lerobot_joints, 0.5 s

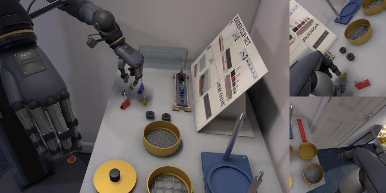R joints 77 13 -85 105 -139 95 -92, 507 42 1128, 0 0 -100, 100 0 0, 96, tips 15 -12 123, 21 106 124, 4 106 125, -13 107 122, -28 104 102. L joints -51 8 24 131 13 -48 18, 226 386 906, 0 0 -100, -90 -44 0, 10, tips 15 -29 124, 15 -64 126, 6 -44 74, -10 -40 66, -21 -39 59. Torso joints 870. Base. Camera 824 -30 1436, -60 49 -64, 61 79 3
{"right_j1.pos": 77.0, "right_j2.pos": 13.3, "right_j3.pos": -85.0, "right_j4.pos": 105.4, "right_j5.pos": -138.8, "right_j6.pos": 94.7, "right_j7.pos": -92.4, "right_grip.pos": 100, "right_thumb_x.pos": 15.0, "right_thumb_y.pos": -12.0, "right_thumb_z.pos": 123.1, "right_index_x.pos": 21.1, "right_index_y.pos": 105.6, "right_index_z.pos": 124.2, "right_middle_x.pos": 4.0, "right_middle_y.pos": 106.3, "right_middle_z.pos": 125.3, "right_ring_x.pos": -12.5, "right_ring_y.pos": 106.7, "right_ring_z.pos": 121.6, "right_little_x.pos": -28.2, "right_little_y.pos": 104.4, "right_little_z.pos": 102.2, "left_j1.pos": -50.9, "left_j2.pos": 7.9, "left_j3.pos": 24.1, "left_j4.pos": 130.7, "left_j5.pos": 12.5, "left_j6.pos": -48.5, "left_j7.pos": 18.0, "left_grip.pos": 10, "left_thumb_x.pos": 14.8, "left_thumb_y.pos": -29.3, "left_thumb_z.pos": 124.4, "left_index_x.pos": 15.4, "left_index_y.pos": -63.8, "left_index_z.pos": 125.6, "left_middle_x.pos": 6.3, "left_middle_y.pos": -44.0, "left_middle_z.pos": 74.4, "left_ring_x.pos": -10.2, "left_ring_y.pos": -40.0, "left_ring_z.pos": 65.6, "left_little_x.pos": -21.1, "left_little_y.pos": -39.2, "left_little_z.pos": 59.3, "t1.pos": 870.5, "forward.pos": 0.0, "left.pos": 0.0, "turn_left.pos": 0.0}

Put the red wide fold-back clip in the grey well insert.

{"right_j1.pos": 77.0, "right_j2.pos": 13.4, "right_j3.pos": -85.0, "right_j4.pos": 105.4, "right_j5.pos": -138.8, "right_j6.pos": 94.7, "right_j7.pos": -92.3, "right_grip.pos": 100, "right_thumb_x.pos": 14.9, "right_thumb_y.pos": -12.0, "right_thumb_z.pos": 123.1, "right_index_x.pos": 21.1, "right_index_y.pos": 105.6, "right_index_z.pos": 124.3, "right_middle_x.pos": 3.9, "right_middle_y.pos": 106.3, "right_middle_z.pos": 125.3, "right_ring_x.pos": -12.6, "right_ring_y.pos": 106.7, "right_ring_z.pos": 121.6, "right_little_x.pos": -28.2, "right_little_y.pos": 104.3, "right_little_z.pos": 102.2, "left_j1.pos": -51.9, "left_j2.pos": 9.5, "left_j3.pos": 20.1, "left_j4.pos": 129.8, "left_j5.pos": 8.3, "left_j6.pos": -46.4, "left_j7.pos": 22.7, "left_grip.pos": 10, "left_thumb_x.pos": 14.9, "left_thumb_y.pos": -29.3, "left_thumb_z.pos": 124.4, "left_index_x.pos": 15.2, "left_index_y.pos": -64.2, "left_index_z.pos": 125.6, "left_middle_x.pos": 6.3, "left_middle_y.pos": -43.9, "left_middle_z.pos": 74.4, "left_ring_x.pos": -10.2, "left_ring_y.pos": -40.0, "left_ring_z.pos": 65.7, "left_little_x.pos": -21.2, "left_little_y.pos": -39.2, "left_little_z.pos": 58.9, "t1.pos": 870.5, "forward.pos": -0.1, "left.pos": 0.0, "turn_left.pos": 0.0}
